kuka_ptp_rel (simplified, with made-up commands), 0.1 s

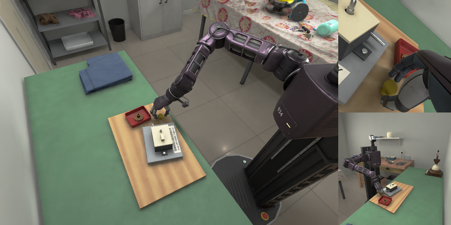R joints 98 48 -121 102 -131 43 -109, 559 -183 41, 2 0 -100, 99 12 2, 32, tips 12 17 104, 20 62 105, 5 62 105, -8 34 56, -18 32 50. Torso joints 646. Camera 588 368 738, -8 -63 -77, -100 9 3

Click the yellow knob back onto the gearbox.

GRIP(23.4)
SET_thumb({thumb_x -0.1, thumb_y 2.5, thumb_z 0.0})
SET_index({index_x 0.0, index_y -2.5, index_z 0.0})
SET_middle({middle_x 0.0, middle_y -2.0, middle_z 0.0})
